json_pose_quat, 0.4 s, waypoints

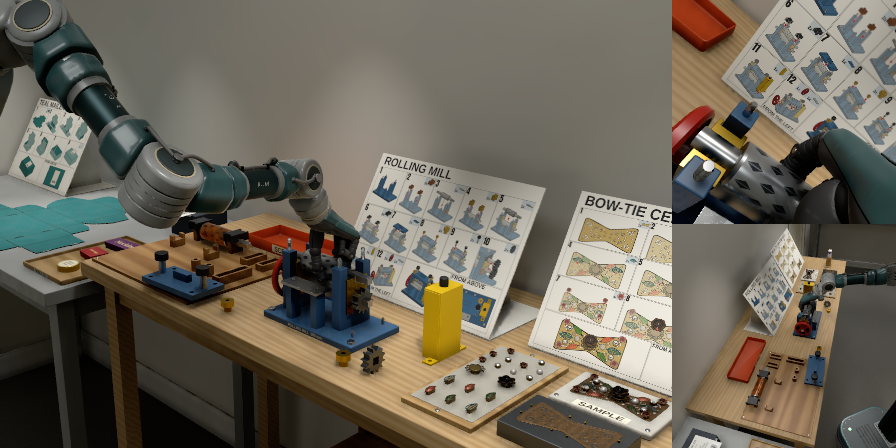R 262 -593 93, -7 3 -100, 80 -60 -7, 24, tips 15 26 124, 24 65 125, 6 65 125, -10 44 55, -22 42 50. Base. Camera -1207 -813 648, 95 13 -29, 14 -99 0
{"arm": {"position": [0.262, -0.593, 0.093], "rotation": [0.029, -0.895, -0.445, 0.024], "gripper": 0.024, "thumb": [0.015, 0.026, 0.124], "index": [0.024, 0.065, 0.125], "middle": [0.006, 0.065, 0.125], "ring": [-0.010, 0.044, 0.055], "little": [-0.022, 0.042, 0.050]}, "base": [0.000, 0.000, 0.000]}

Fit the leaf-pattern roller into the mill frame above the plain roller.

{"arm": {"position": [0.262, -0.594, 0.096], "rotation": [0.032, -0.895, -0.444, 0.021], "gripper": 0.010, "thumb": [0.016, 0.046, 0.118], "index": [0.022, 0.055, 0.122], "middle": [0.006, 0.056, 0.120], "ring": [-0.010, 0.043, 0.055], "little": [-0.021, 0.042, 0.051]}}
